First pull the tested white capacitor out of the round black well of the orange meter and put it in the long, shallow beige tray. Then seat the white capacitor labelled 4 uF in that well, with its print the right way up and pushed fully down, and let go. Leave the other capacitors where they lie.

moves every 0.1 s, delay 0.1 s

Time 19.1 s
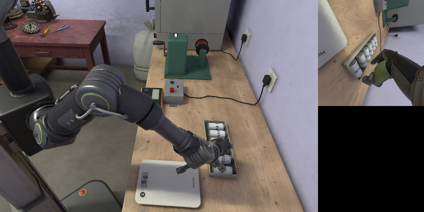C542 R553659356561578488515504599032t516517613i517582613m507549570r488546564l474544558e466571342

R502499515505512504500m500500501
R503500522507518506500
R504500528509523507500e500498510
R504500532510526508500
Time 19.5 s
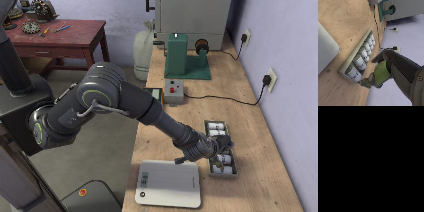C542 R554659361555582484530499596046t516507613i517589612m507550571r488546564l474544558e466571345

R504499532511527508500
R504499532511527508500e501501527
R504500532511527508500e503504517
R505500532511526507500e508508497
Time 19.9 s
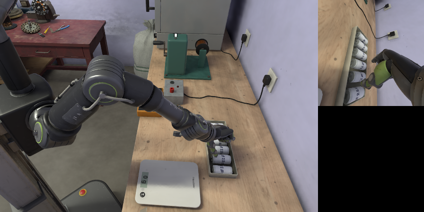C542 R556660373537590479564491577047t516506613i517590612m507550571r488546564l474544558e466570352

R506499530511527507500e510511493
R505499529511527508500
R504500531511527508500
R504500532511527508500
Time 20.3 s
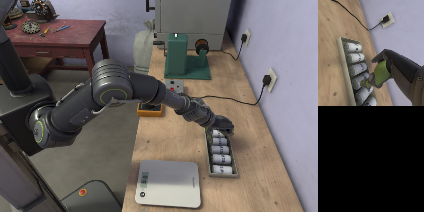C542 R557661386519597483588491546047t516506613i517590612m507550571r488546564l474544558e469574353

R505500530511526508500
R505500527510524507500
R503500523509520506500
R501500517506515504500
